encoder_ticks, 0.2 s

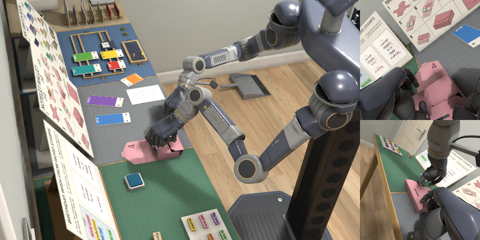R joints 73 47 -93 102 74 -50 -35, 466 -131 834, 15 22 -96, 56 79 26, 49, tips 15 3 124, 15 91 126, 6 43 75, -10 40 66, -21 39 60. L joints -1 46 -59 81 1 -91 67, 540 -26 845, 6 2 -100, -98 -18 -7, 21, tips 17 -21 106, 17 -71 107, 6 -43 74, -10 -40 66, -21 -39 59. Torso joints 545. Base. Camera 744 1200 2055, -16 -73 -66, -98 17 5
2875,2582,987,3206,2896,1481,1645,49,15,3,124,15,91,126,6,43,75,-10,40,66,-21,39,60,2038,2574,1378,2974,2061,1013,2811,21,17,-21,106,17,-71,107,6,-43,74,-10,-40,66,-21,-39,59,545,0,0,2048

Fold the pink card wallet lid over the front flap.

2870,2584,987,3202,2894,1479,1645,48,16,3,124,15,90,125,6,43,74,-10,40,66,-21,39,60,2000,2627,1435,2858,2091,1013,2833,20,17,-23,106,17,-71,108,6,-43,75,-10,-40,66,-21,-39,59,545,0,0,2048
